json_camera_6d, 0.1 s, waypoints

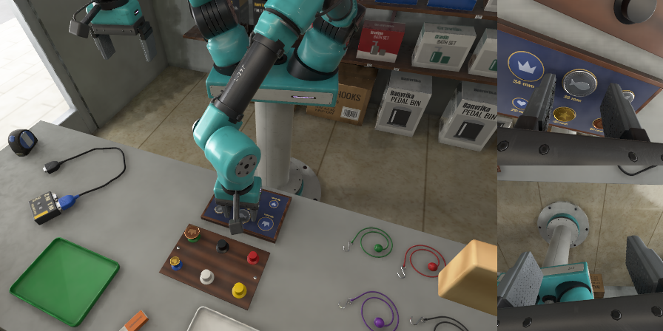R -270 -258 692, 5 67 74, -98 -10 16, 94. L -17 105 721, 6 67 74, -98 -11 17, 52. Camera 641, -5 -67 -74
{"right": {"position": [-0.270, -0.258, 0.692], "rotation": [-0.187, 0.734, -0.653, -0.981, -0.104, 0.163], "gripper": 0.094}, "left": {"position": [-0.017, 0.105, 0.721], "rotation": [-0.194, 0.737, -0.647, -0.979, -0.107, 0.171], "gripper": 0.052}}

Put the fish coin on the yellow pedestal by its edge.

{"right": {"position": [-0.270, -0.258, 0.692], "rotation": [-0.187, 0.734, -0.653, -0.981, -0.104, 0.163], "gripper": 0.094}, "left": {"position": [-0.016, 0.112, 0.728], "rotation": [-0.195, 0.735, -0.649, -0.979, -0.106, 0.174], "gripper": 0.052}}
